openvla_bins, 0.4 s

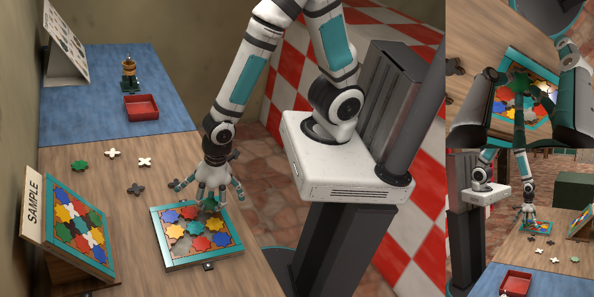R -35 151 1080, -10 80 59, -4 58 -81, 34, tips 0 -24 146, 89 -29 145, 16 19 146, -16 20 147, -100 -32 140. Base. Camera 814, 10 -80 -58

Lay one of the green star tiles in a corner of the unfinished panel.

127 131 130 128 128 128 32 128 128 128 129 127 128 128 128 128 128 128 128 128 128 128 128 128 128
